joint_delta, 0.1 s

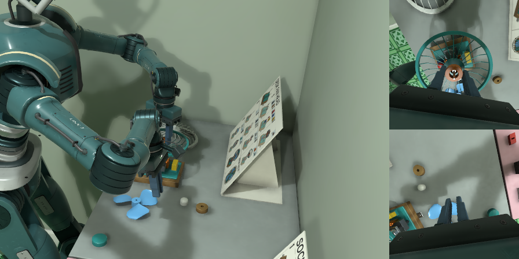R joints 74 48 -94 126 -118 86 -78, 373 -174 112, 16 -7 -98, -39 -92 0, 13. L joints 71 30 -82 108 -106 93 -59, 403 81 133, 0 0 -100, 70 -71 0, 39. Torso joints 444. Base. Camera 274 -1269 882, 15 87 -46, 99 -13 8

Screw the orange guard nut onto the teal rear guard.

L499500499499499499499490 B500500500
